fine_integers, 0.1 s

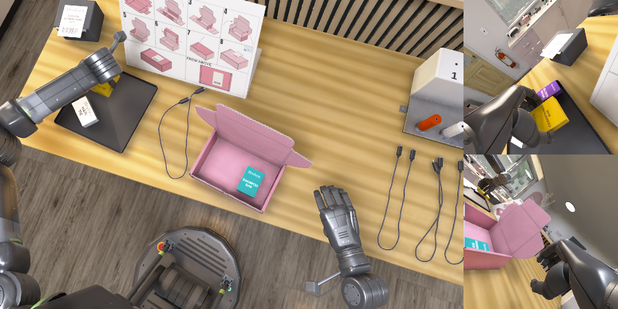R 499 -229 1024, 53 32 -78, 47 66 59, 36, tips 15 21 124, 21 72 126, 4 72 125, -12 73 122, -27 75 109. L 511 509 926, 0 0 -100, 10 -99 0, 53, tips 16 -9 124, 21 -78 125, 4 -78 125, -12 -77 122, -28 -74 109. Base. Camera 333 -74 1823, 19 12 -97, 50 -86 -1
49949,-22916,102366,9084,24738,7167,3606,1473,2125,12393,2080,7224,12569,395,7236,12540,-1235,7313,12159,-2748,7457,10909,51087,50896,92634,31354,1640,-2,5341,1592,-932,12443,2106,-7783,12533,388,-7763,12535,-1227,-7712,12153,-2796,-7435,10930,0,0,0

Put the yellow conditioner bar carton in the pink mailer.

49938,-22935,102368,9081,24736,7165,3631,1458,2126,12393,2078,7235,12569,400,7164,12545,-1232,7236,12168,-2754,7455,10907,51042,50667,93008,31360,1504,-12,3841,1588,-2078,12368,2092,-7139,12454,391,-7382,12484,-1189,-7429,12109,-2789,-7418,10930,7,-22,6
